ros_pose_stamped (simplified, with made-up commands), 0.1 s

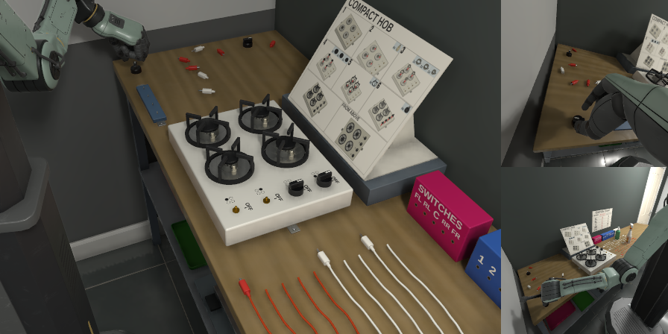R 730 -189 869, 29 -5 -96, -18 -98 0, 15, tips 19 32 149, 20 81 150, 8 52 89, -13 48 80. Base. Camera -621 -313 1559, 76 -12 -64, -15 -99 1
pose: {position: {x: 0.7304, y: -0.1889, z: 0.8690}, orientation: {x: 0.985, y: -0.087, z: 0.146, w: 0.013}}
gripper: {position: 0.0151}
thumb: {thumb_x: 0.0191, thumb_y: 0.0324, thumb_z: 0.1487}
index: {index_x: 0.0202, index_y: 0.0808, index_z: 0.1500}
middle: {middle_x: 0.0082, middle_y: 0.0523, middle_z: 0.0894}
ring: {ring_x: -0.0134, ring_y: 0.0484, ring_z: 0.0797}
base: {forward: 0.0000, left: 0.0000, turn_left: 0.000}

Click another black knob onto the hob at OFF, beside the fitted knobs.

pose: {position: {x: 0.7314, y: -0.1908, z: 0.8625}, orientation: {x: 0.988, y: -0.033, z: 0.151, w: 0.005}}
gripper: {position: 0.0084}
thumb: {thumb_x: 0.0190, thumb_y: 0.0378, thumb_z: 0.1487}
index: {index_x: 0.0202, index_y: 0.0763, index_z: 0.1500}
middle: {middle_x: 0.0083, middle_y: 0.0524, middle_z: 0.0887}
ring: {ring_x: -0.0133, ring_y: 0.0488, ring_z: 0.0796}
